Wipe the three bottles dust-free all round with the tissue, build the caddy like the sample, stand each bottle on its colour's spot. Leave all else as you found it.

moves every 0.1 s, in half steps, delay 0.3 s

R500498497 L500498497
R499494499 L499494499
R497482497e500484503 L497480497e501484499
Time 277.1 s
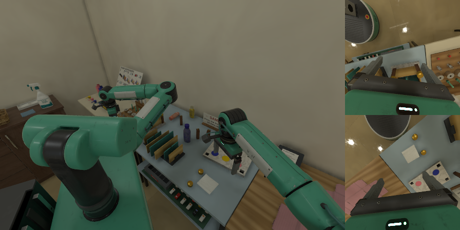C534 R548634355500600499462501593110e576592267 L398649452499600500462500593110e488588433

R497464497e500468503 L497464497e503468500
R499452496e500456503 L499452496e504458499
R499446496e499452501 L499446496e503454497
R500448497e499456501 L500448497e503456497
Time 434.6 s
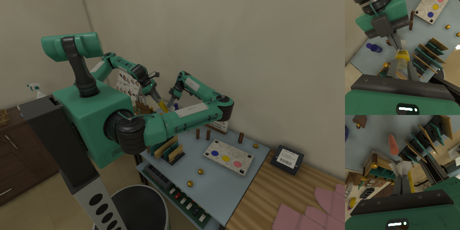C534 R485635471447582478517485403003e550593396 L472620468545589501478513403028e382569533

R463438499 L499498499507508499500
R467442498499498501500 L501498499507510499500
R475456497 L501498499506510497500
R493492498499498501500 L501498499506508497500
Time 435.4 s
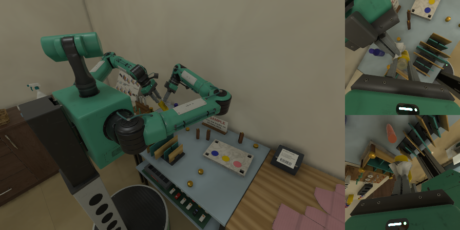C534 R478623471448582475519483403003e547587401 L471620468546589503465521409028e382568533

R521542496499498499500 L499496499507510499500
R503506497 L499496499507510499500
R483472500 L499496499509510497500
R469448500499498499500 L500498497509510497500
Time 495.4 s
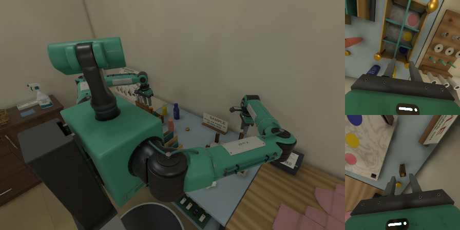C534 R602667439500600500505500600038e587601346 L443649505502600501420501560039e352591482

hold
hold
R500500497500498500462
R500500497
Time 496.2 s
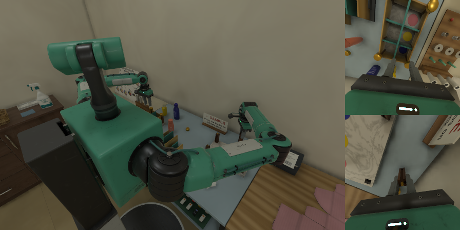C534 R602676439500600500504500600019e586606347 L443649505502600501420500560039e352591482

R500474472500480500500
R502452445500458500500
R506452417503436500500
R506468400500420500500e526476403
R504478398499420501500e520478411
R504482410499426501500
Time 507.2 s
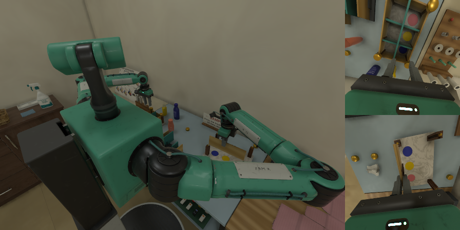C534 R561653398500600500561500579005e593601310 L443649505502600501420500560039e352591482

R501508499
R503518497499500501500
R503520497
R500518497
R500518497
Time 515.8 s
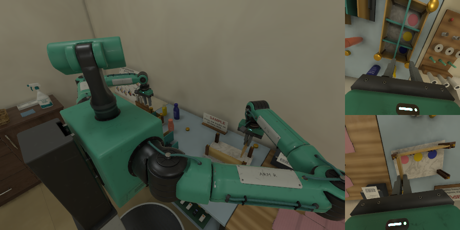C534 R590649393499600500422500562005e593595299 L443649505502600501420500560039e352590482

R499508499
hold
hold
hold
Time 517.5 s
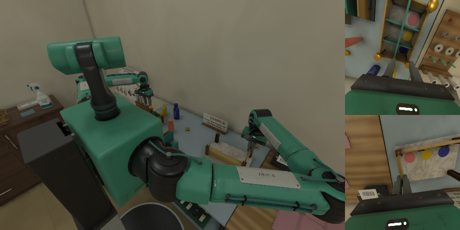C534 R594660393500600499421501562005e593598300 L443649505502600501420500560039e352590482

R501546499
R500520497
R497504497
hold
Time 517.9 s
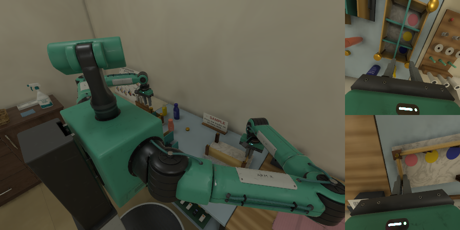C534 R594673393500600499421500561005e593603300 L444649505502600501420500560039e352590482

hold
R499504496501500501519
hold
hold
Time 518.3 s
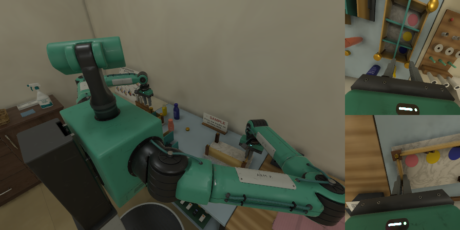C534 R594674393500600499421501561005e592604301 L443649505502600501420500560039e352590482

hold
R499490499 L499500490499500501486
R499458499 L505508456494502506500
R499424499 L513520418491504508500e525500515
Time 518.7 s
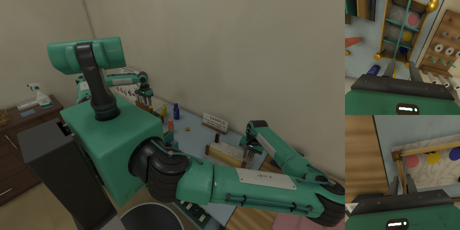C534 R594675393499600499421500561024e592604300 L443649505502600501420500560039e352590482

R500410497 L516524401489506511500e531500517
R500410497 L516522401489506511500e539502520
R499412496500502500500 L514524403487506510500
R502420487500506500500 L514524403486504511500
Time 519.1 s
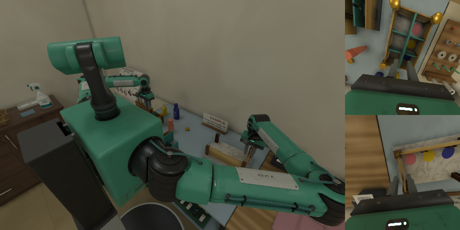C534 R594664393500600499421500561024e593601299 L445652493497600497421500562025e354591483

R512448455499518499500 L514524400486504511500
R524480424500530500500 L514524400487506510500
R528496406500538500500 L514522400487506510500
R530498401500540500500 L514522405487504510500
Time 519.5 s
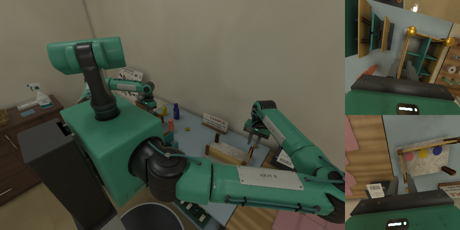C534 R595646391500600500423500564024e593594298 L449657472488598487424499565025e362592488

R528500403500540500500 L510526435490504507500
R527500404500540500500e470488420 L503530469494502503500
R527498404500540500500 L500520489
R527496404500540500500 L497510497
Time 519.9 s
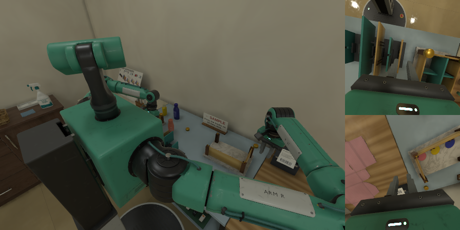C534 R602645370500600500445500583024e589593280 L452663451480596479427500568025e374596492

R528498403500540500500
R528500406500538500500
R524510418499534499500
R518518435497526500500
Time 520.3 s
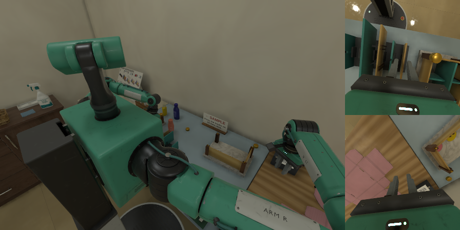C534 R608645349500600500473500596024e581591262 L452667449479595477427500568025e378599493

R509514463499514501500
hold
hold
hold
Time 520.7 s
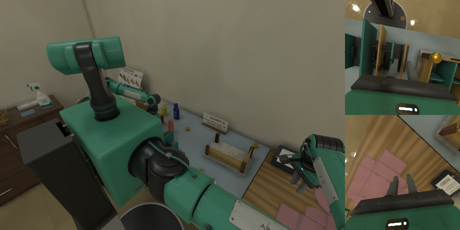C534 R613648333499600499496501600024e573590249 L453667449479595477427500568025e378599493

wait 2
L497500500
L496500501
R497496500
hold
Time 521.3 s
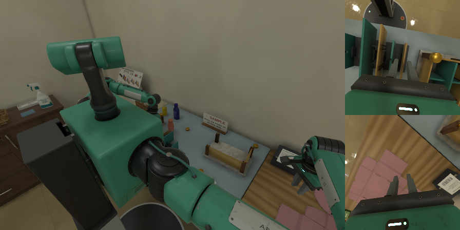C534 R614648332499600499496501600024e573590249 L453667449479595477427500568025e378599493

R497498500
hold
L497510500
L494532503500498500500
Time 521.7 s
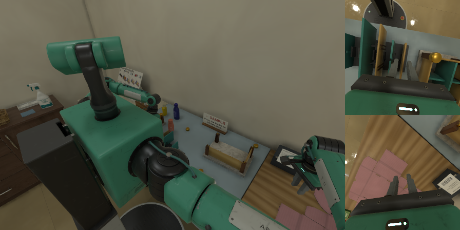C534 R614648333499600499496501600024e573590249 L452667449479595477427500568025e377599492

L493542501
L494534500e506508500
L497520500500500500500
L497508500
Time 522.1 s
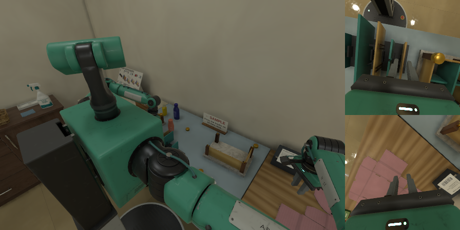C534 R614648333499600499496501600024e573590249 L452671449479595477426500568025e377600492

L497502500
hold
L497500500500500500476
hold
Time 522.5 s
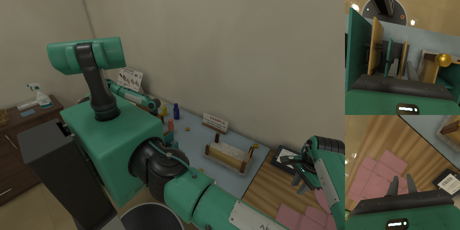C534 R614648333499600499496501600024e573590249 L452675449479595477426500568025e377601492

hold
hold
hold
hold
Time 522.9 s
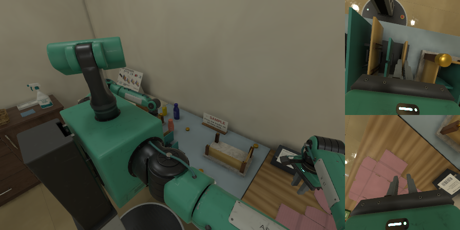C534 R614648333499600499496501600024e573590249 L451676449479595477426500568005e377601492

L499456499
L499414499
L496400499
L500404497
L520420492e528464509
L544444488501498501500e559472515
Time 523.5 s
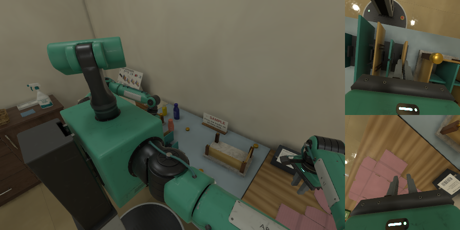C534 R614648333499600499496501600024e573590249 L452667449479595477426500568005e376598492

L574470481
L597490476500498500500
L605498473499498499500
L604500472499498499500
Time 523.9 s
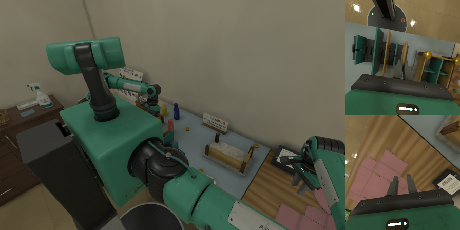C534 R613648333499600499496501600024e573590249 L457649448479595478426500567005e382591494

L604500472
L604498472501496499500
L604498472e605500482
L605500473500498497500e604498475
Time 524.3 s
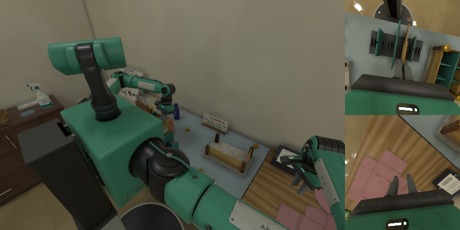C534 R614648333499600499496501600024e573590249 L479648443479595477425499566005e407592496

L604500475499498499500e601496469
L604500475
L604498475500498497500
L604498475500496497500
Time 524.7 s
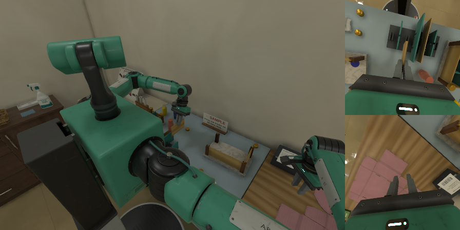C534 R614648333499600499496501600024e573590249 L503648437479595477424499565005e431592492

L604498475
L602500476501498499500
L598500477501498499500
L585500479e573496438
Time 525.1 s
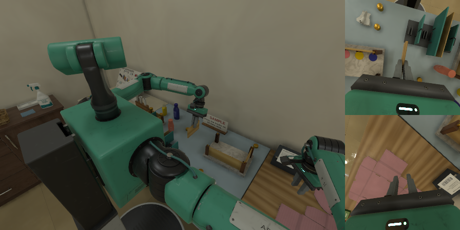C534 R614648333499600499496501600024e573590249 L527648431480595475423500563005e453592483

L558508485
L531516495
L510518502500498497500
L500514503
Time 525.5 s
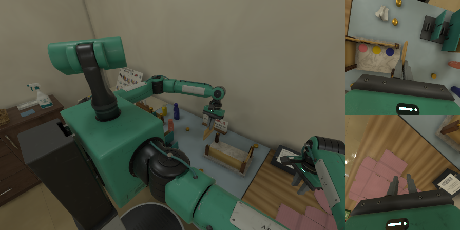C534 R614648333499600499496501600024e573590249 L548649425479595475422499562005e471592469

L496508501
hold
hold
hold
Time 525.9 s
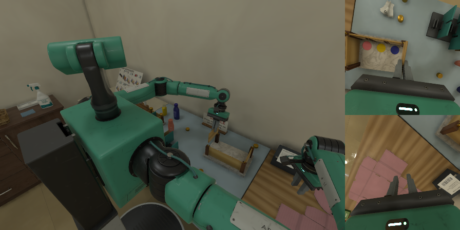C534 R614648333499600499496501600024e573590249 L553652425481595475421500562005e474594466

hold
hold
hold
hold
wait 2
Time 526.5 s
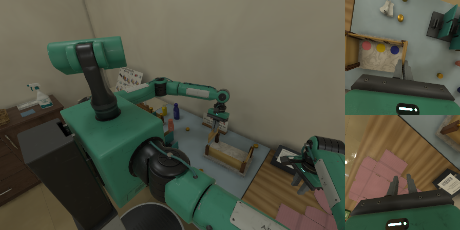C534 R614648333499600499496501600024e573590249 L553653425481595476421500562005e474594466

L497502500500498500500
L497508500499496501500
L497512500
L499514499
L499514499
L497514500
L497514500
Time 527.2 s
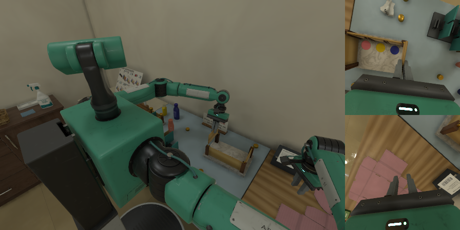C534 R614648333499600499496501600024e573590249 L553655425480595475420500560005e474596466

L497512500
L497506500
hold
hold
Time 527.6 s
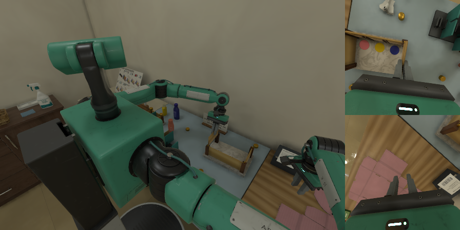C534 R614648333499600499496501600024e573590249 L553658425481595475420500560005e474598466

L497540500
L497578500e504542487
L497574500e504536487
L497544500e504520490
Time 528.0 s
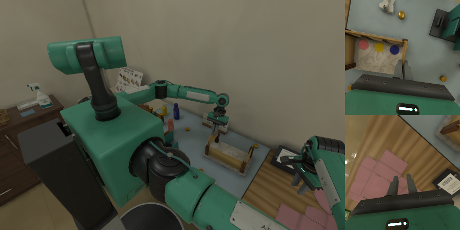C534 R614648333499600499496501600024e573590249 L553659425481595475420500560005e474598465

L496520499
hold
hold
hold
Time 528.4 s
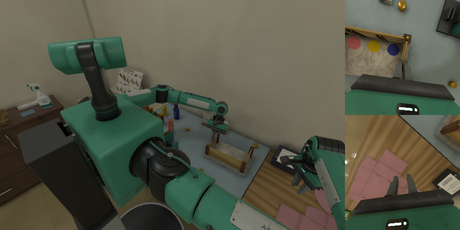C534 R614648333499600499496501600024e573590249 L553674424480595475420500560005e475605464

L496502501500500500519
hold
hold
hold
